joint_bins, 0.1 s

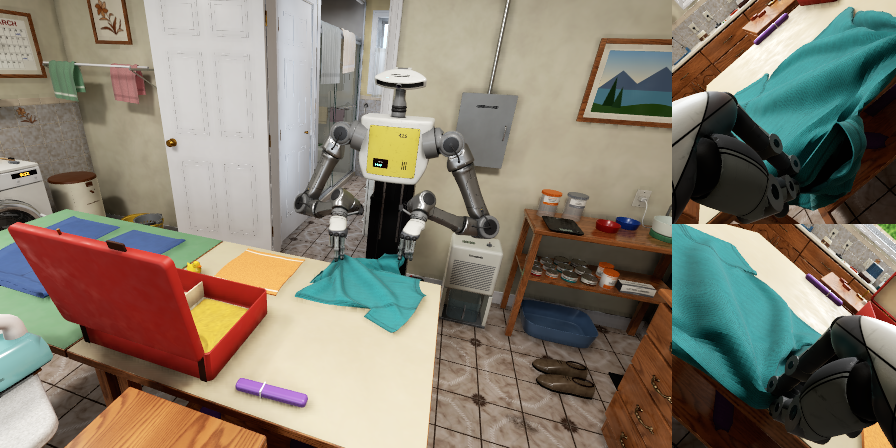R joints 9 26 -48 129 -12 -78 47, 506 -109 850, 22 4 -98, 96 18 22, 0, tips 20 57 131, 31 64 138, 10 79 143, -11 46 60. L joints 5 33 -52 139 -14 -85 53, 444 133 862, 17 -2 -99, -97 15 -17, 0, tips 19 -54 131, 29 -60 137, 5 -42 130, -11 -51 131. Torso joints 752. Base. Camera 1653 225 1497, -88 -27 -40, -31 95 4

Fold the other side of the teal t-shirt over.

128 128 128 128 128 128 128 0 128 128 128 128 128 128 128 128 128 128 128 128 128 128 128 128 128 128 128 1 128 128 128 128 128 128 128 128 128 128 128 128 128 128 128 128
